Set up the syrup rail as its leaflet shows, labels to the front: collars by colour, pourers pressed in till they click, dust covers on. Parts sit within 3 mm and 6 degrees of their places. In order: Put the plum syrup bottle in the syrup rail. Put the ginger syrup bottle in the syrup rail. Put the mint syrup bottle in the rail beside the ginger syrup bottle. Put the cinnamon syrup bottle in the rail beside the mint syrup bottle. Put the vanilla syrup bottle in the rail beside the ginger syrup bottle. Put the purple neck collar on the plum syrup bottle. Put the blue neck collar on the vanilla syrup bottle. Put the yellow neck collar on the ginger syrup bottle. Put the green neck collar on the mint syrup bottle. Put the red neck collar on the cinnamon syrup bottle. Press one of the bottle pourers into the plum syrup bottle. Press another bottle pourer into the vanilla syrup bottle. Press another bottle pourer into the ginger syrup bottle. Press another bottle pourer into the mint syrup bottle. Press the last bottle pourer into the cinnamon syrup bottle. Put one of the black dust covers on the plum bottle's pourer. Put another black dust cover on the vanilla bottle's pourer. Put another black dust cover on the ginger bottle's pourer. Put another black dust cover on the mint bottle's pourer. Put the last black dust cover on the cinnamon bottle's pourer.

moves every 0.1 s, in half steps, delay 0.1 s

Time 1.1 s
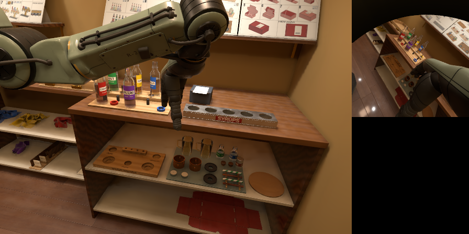C527 R497559369500600500478500598115t519487648i527625649m505626650r484626645e425522343

hold
E509501
E532502
E564505
E597507
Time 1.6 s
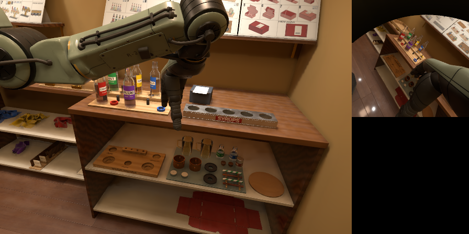C527 R497559369500600500478500598115t519487648i527625649m505626650r484626645e425522343

E623509
E637510
E638510
E626510
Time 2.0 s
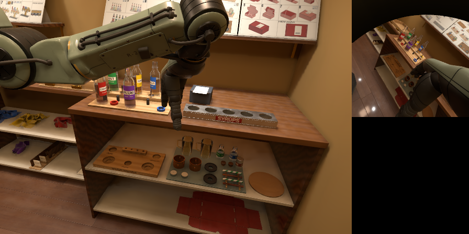C527 R497559369500600500478500598115t519487648i527625649m505626650r484626645e425522343

E601508
E567505
hold
hold
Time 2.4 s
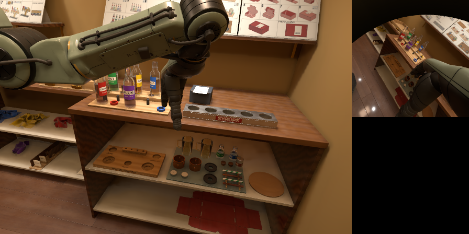C527 R497559369500600500478500598115t519487648i527625649m505626650r484626645e425522343

hold
hold
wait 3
B500500498
B500500493
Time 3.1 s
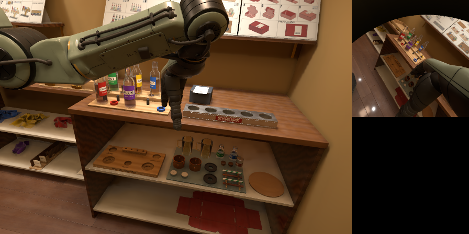C527 R497559369500600500478500598115t519487648i527625649m505626650r484626645e425522343

B500500486
B500500478
R501500498 B500500471
B500500465
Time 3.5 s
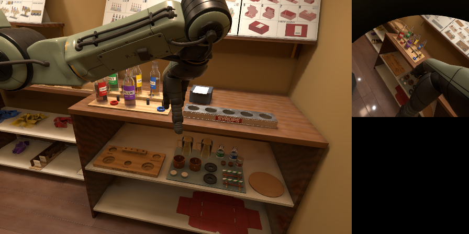C527 R499559362500600500483500599115t519487648i527625649m505626650r484626645e426522339

B500500460
B500500455
R499500497 B500500450
B500500445
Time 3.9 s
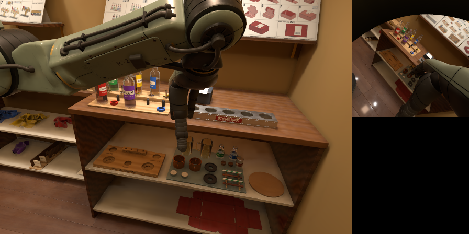C527 R502559346500600500494500600115t519487648i527625649m505626650r484626645e427522332

B500500441
B500500438
B500500436
R500498500 B500500434
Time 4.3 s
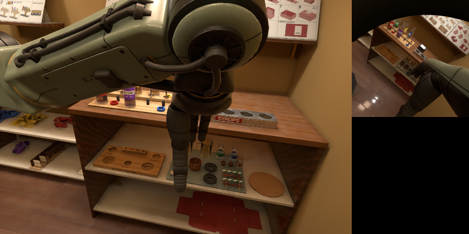C527 R503559316500600500515500599115t519487648i527625649m505626650r484626645e426522316

B500500433
B500500433
B500500434
B500500436
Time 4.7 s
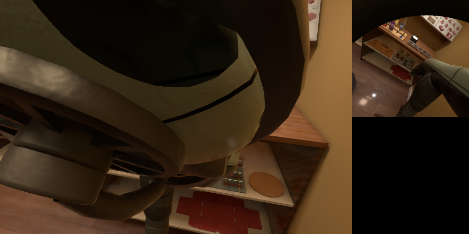C527 R498559290500600500533500595115t519487648i527625649m505626650r484626645e424522306

B500500438
B500500440
B500500443
B500500448
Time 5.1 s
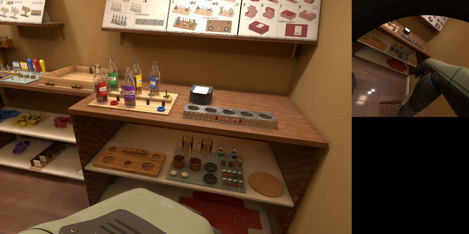C527 R487559261500600500552500585115t519487648i527625649m505626650r484626645e417522291

B500500453
B500500458
R501500502 B500500464
B500500470
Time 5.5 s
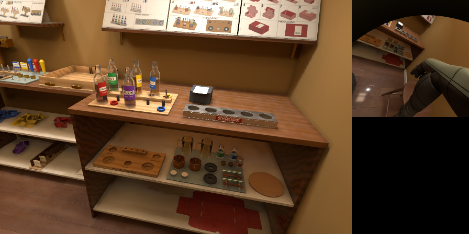C527 R478559245500600500563500578115t519487648i527625649m505626650r484626645e413522285

B500500476
B500500483
R502500503 B500500490
B501500497
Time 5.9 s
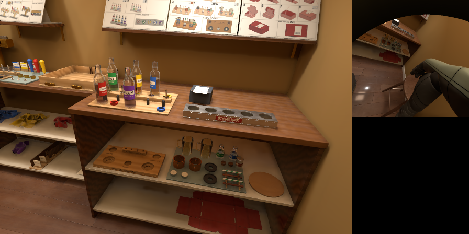C527 R471559236500600500569500573115t519487648i527625649m505626650r484626645e410522281

B508500500
B519500501
R502500503 B530500500
B539500500
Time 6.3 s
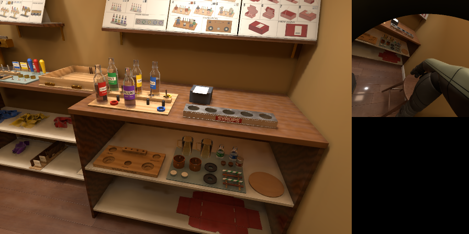C527 R474559239500600500569499572115t519487648i527625649m505626650r484626645e415522286

B547500501
B552500501
B555500500
B555500500
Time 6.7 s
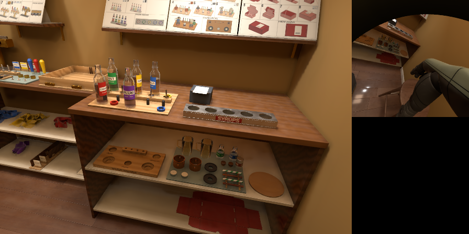C527 R489559255500600500569500572115t519487648i527625649m505626650r484626645e430522303

B553500500
B548500500
B541500500
B532500500
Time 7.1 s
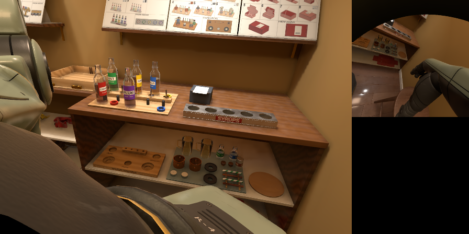C527 R504559270500600500569500572115t519487648i527625649m505626650r484626645e442522315

B521500500
B509500500
hold
hold
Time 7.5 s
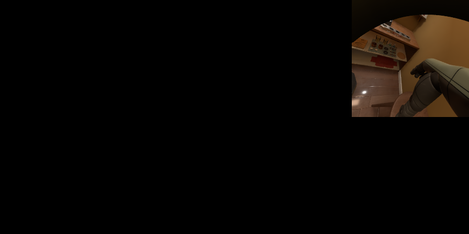C527 R511559278500600500569501572115t519487648i527625649m505626650r484626645e449522322

hold
hold
hold
hold
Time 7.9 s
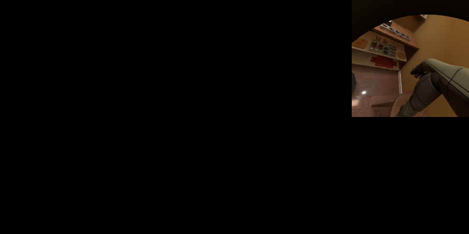C527 R510559277500600500569500572115t519487648i527625649m505626650r484626645e449522322

hold
hold
hold
Ri501500500m501500500r500482501
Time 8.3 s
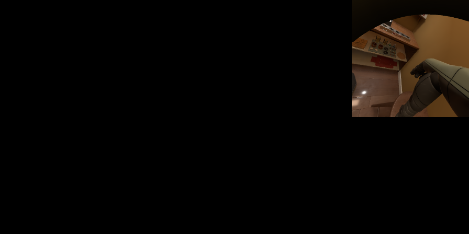C527 R510559277500600500569500572115t519487648i527625649m505626650r484626645e449522322

Ri503500500m502500500r500449490
Rm503500500r502427457
Rr503445438
Rr503477448
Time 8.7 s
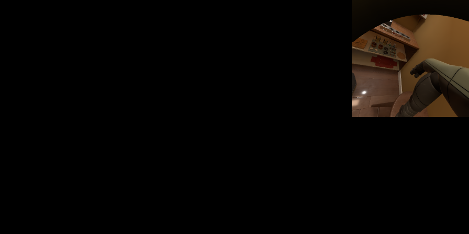C527 R510559277500600500569500572115t519487648i530625649m508626650r485558618e449522322

hold
hold
R505500516500506500500t500501500i500496501m500499500r500500498
R509500532500512500500t500504501i500493501m500496500
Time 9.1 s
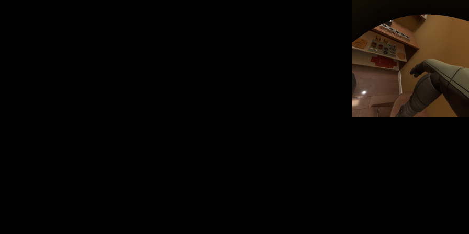C527 R510559277500600500569500572115t519487647i530625649m508626650r487548580e449523323

R512500556500518500500t500507501i500490501m500492500
R512498576500522500500t500509501i501490500m500490500
R507500587502518499500t500511500i501490499m500489500
R498502587502512499500t500511500i500490500m500489500
